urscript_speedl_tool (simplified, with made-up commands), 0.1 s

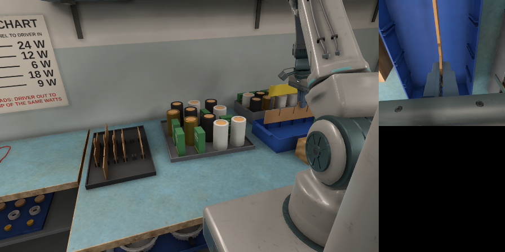R 448 351 859, 17 98 6, -30 0 95, 2. Base. Camera 486, -1 45 89, 100 3 0

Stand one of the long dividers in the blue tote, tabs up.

speedl(in_tool([-0.001, -0.002, 0.026, 0.00, 0.00, 0.00]), a=5)
rq_move(254)
set_base([0.000, 0.000, 0.00])
